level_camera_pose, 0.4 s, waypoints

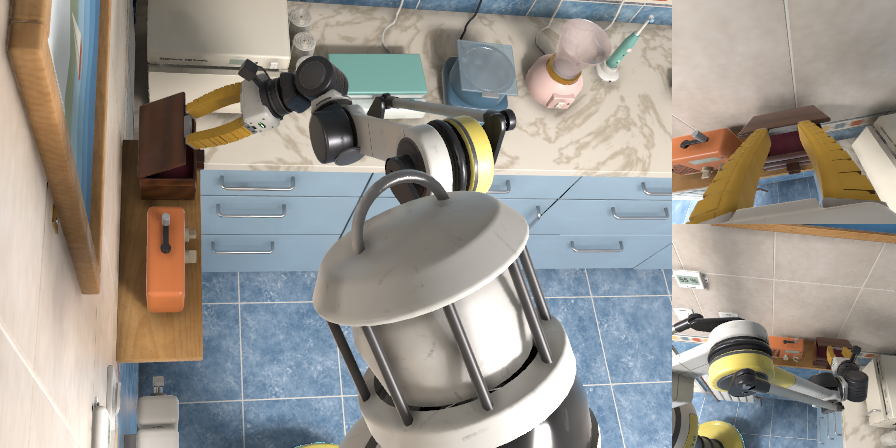R -21 1226 729, -80 60 -7, -8 0 100, 42. Camera 1376, 18 89 41, 98 -19 0
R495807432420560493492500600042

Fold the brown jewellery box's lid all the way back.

R492804432419558494492500600036
